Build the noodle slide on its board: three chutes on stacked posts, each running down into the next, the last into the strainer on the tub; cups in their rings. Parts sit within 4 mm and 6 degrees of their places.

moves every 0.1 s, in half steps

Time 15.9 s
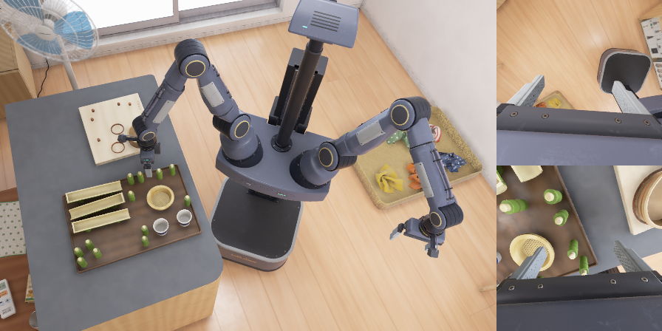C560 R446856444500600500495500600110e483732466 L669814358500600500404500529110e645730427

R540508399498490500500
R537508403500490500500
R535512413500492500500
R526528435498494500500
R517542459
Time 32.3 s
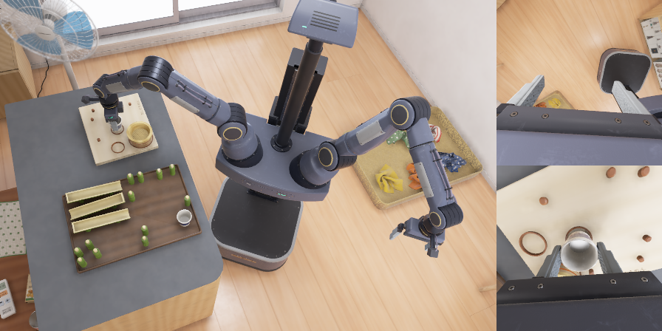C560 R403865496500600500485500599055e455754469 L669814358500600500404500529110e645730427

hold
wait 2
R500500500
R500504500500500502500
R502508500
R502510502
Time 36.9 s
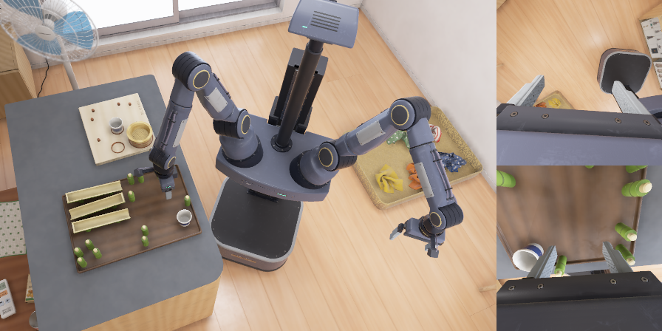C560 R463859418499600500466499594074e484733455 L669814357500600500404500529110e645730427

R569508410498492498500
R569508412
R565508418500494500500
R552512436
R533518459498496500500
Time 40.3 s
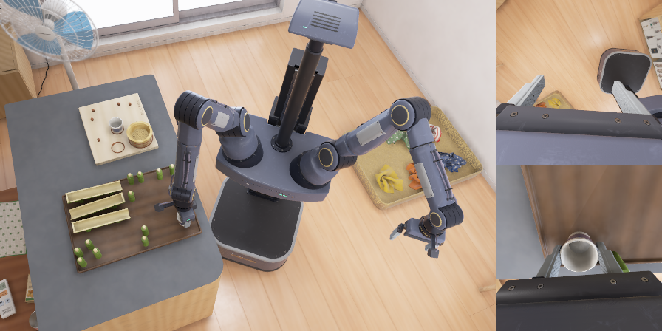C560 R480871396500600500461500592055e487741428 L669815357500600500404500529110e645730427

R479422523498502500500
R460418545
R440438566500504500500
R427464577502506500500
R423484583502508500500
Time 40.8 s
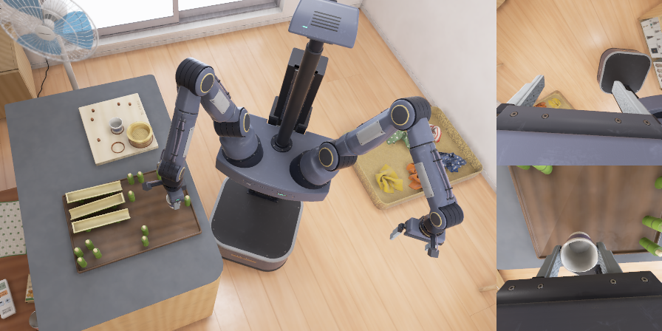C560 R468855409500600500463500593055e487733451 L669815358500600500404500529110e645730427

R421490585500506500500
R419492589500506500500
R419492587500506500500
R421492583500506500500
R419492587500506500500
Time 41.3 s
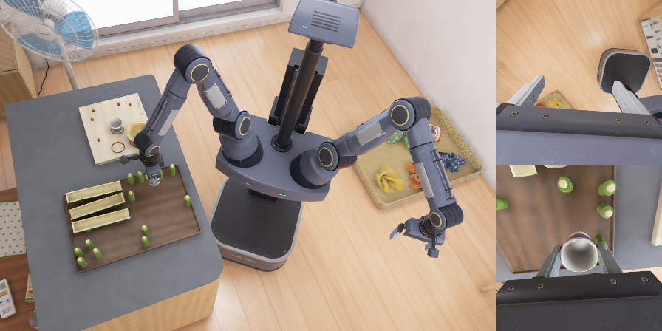C560 R450853429500600499468501595055e484732462 L669814357500600500404500529110e645730427

R419492587502508502500
R421494585502506502500
R419494587500506500500
R421492585500506500500
R421492585500506502500
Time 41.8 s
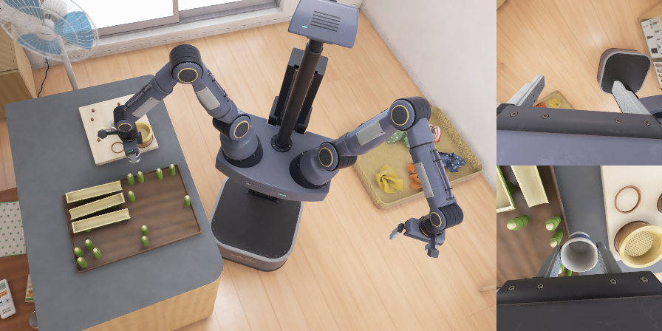C560 R427851453501600499474501597055e479735463 L669814358500600500404500529110e645730427

R423496585500506502500
R433508574500506500500
R442520564502506500500
R456538546
R469554533
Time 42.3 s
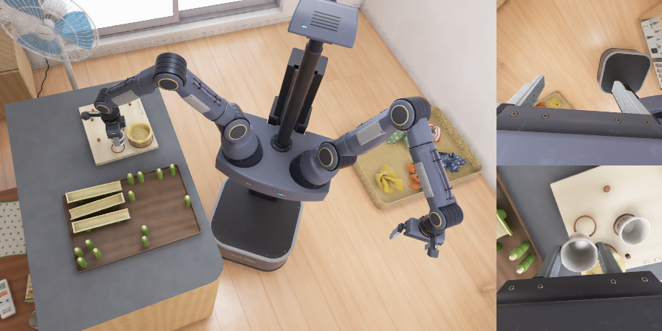C560 R410855471501600500479500598055e466743461 L669814358500600500404500529110e645730427

R485556517
R494550510500502502500
R500526504
R502508500
hold
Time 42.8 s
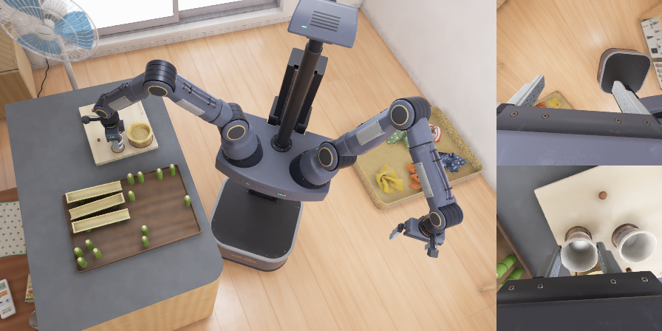C560 R407865474500600500480500598055e460749461 L669814358500600500404500529110e645730427

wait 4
R502498500
hold
hold
hold
R502500502
R500504502
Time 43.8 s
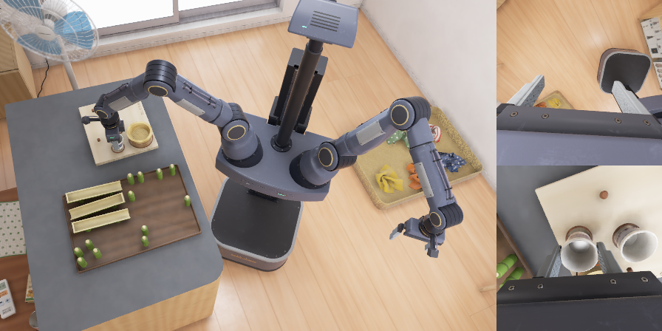C560 R408865473500600500480500598055e460749461 L669814358500600500404500529110e645730427

R500510502500500502500
R500510500
R500510500498500502500
R500510502
R502510502
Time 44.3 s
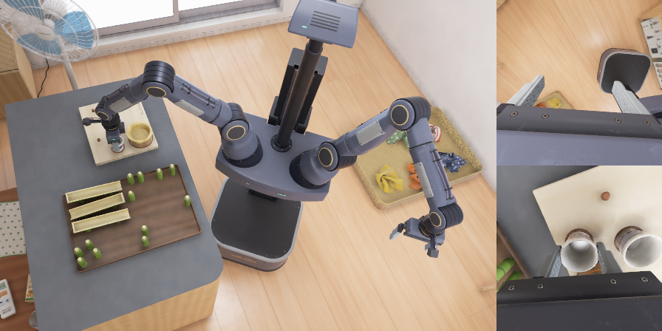C560 R407868473499600499480500598055e458751461 L669814358500600500404500529110e645730427

R502508502
R502506500
hold
R500502500
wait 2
R502498502
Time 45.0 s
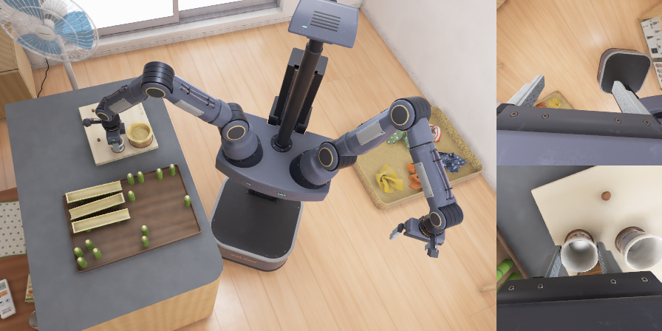C560 R407869473499600499480500598055e458752461 L669814358500600500404500529110e645730427

hold
hold
R500498500
R500500500500500500519
hold
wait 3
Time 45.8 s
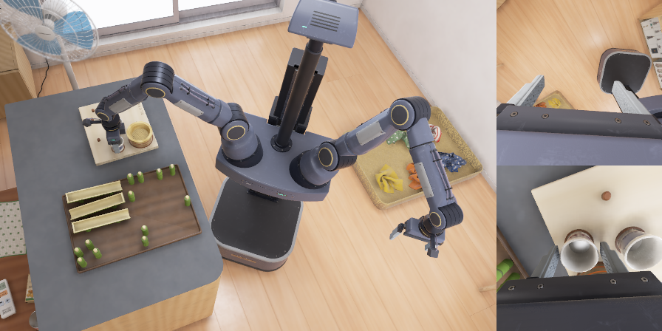C560 R407869473499600499480500598073e458752461 L669814358500600500404500529110e645730427

hold
hold
R502480502
R502456500500500500497
R506430490
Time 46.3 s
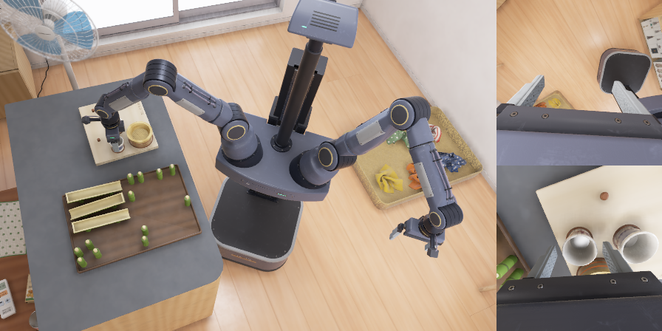C560 R407863473499600499480500598074e460749461 L669814358500600500404500529110e645730427

R513416478
R526434451
R541470421500500498481
R547500404500502498500
R550510398500502498486
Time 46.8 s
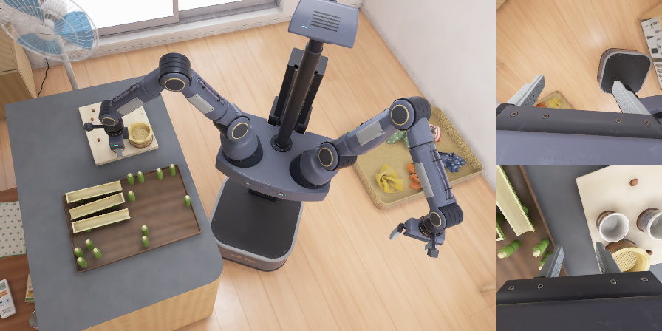C560 R416853455499600500481500598046e471740459 L669814358500600500404500529110e645730427

R549514404
R547514408500500498497
R537516429
R524522455
R513518478
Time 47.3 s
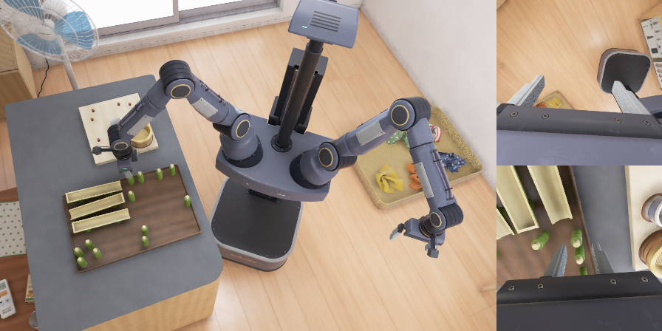C560 R425858436500600500481500598040e474739452 L669814357500600500404500529110e645730427

hold
hold
R500498504500502500500
R500500502
hold
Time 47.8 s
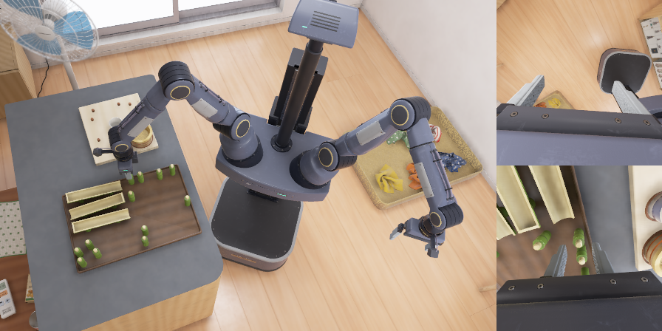C560 R426859436500600500482500598040e473740451 L669814357500600500404500529110e645730427

hold
hold
hold
R500498504
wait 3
R502518502
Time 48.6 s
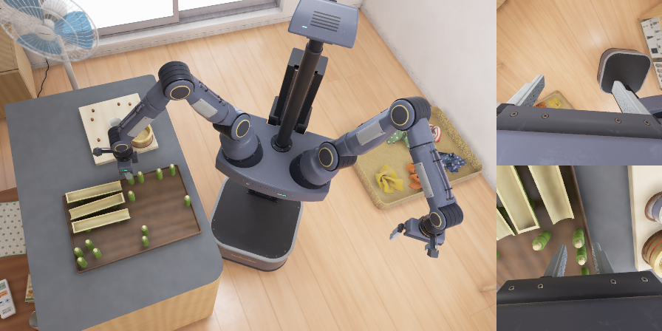C560 R425859436500600500482500598040e473740451 L669814357500600500404500529110e645730427

R502536500
R502548500
R500546500
R500540502
R500532502498500500460
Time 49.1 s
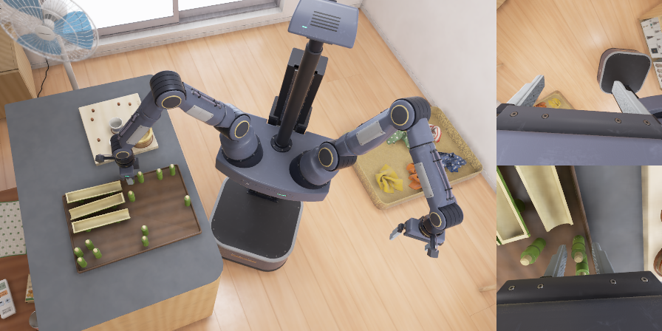C560 R425870436500600500482500598040e467746447 L669814357500600500404500529110e645730427

R502520502
R502510502
hold
hold
hold
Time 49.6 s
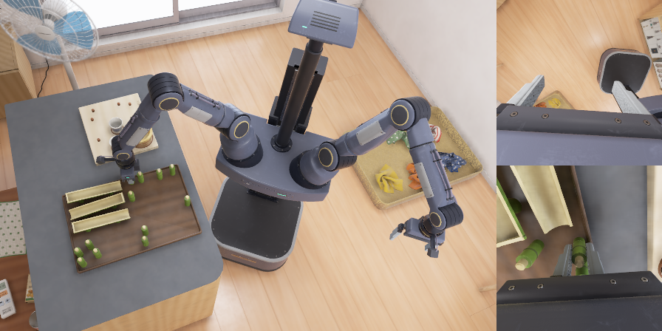C560 R426873436500600500482501598021e465747446 L669814357500600500404500529110e645730427

hold
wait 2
R500472504
R498444508
R495420526500502500500
R488414548500504500500
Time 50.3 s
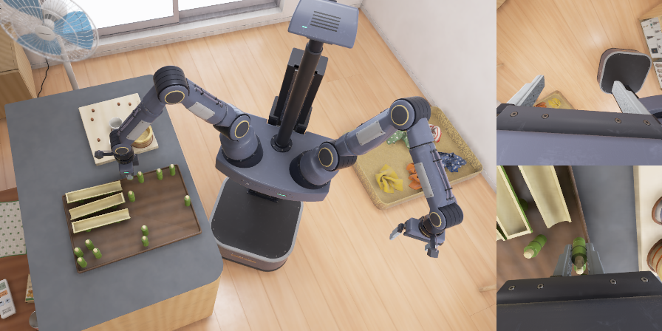C560 R425863438500600499482501598021e471742451 L669814357500600500404500529110e645730427

R479426575500506500500
R475450595500508500500
R472478607502508500500
R470492613502510500500
R470500613500510500500
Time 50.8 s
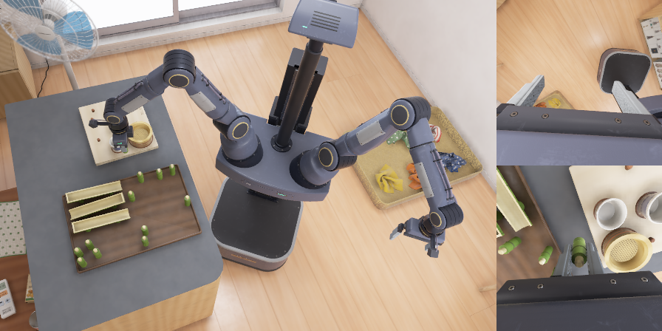C560 R419852462500600500489500599021e474738461 L669814358500600500404500529110e645730427

R470502613500510500500
R470502615500510500500
R470500611500508500500
R472500611502508502500
R470500613502510502500
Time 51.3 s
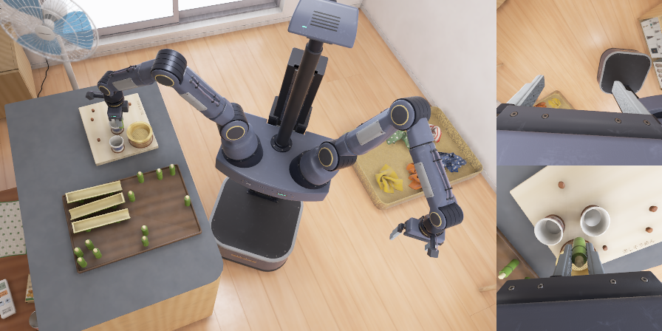C560 R410852491500600500497500600021e466744467 L669814358500600500404500529110e645730427

R470500613500510500500
R472502611500510500500
R472504607500508502500
R472506603502508502500
R477520583502508500500
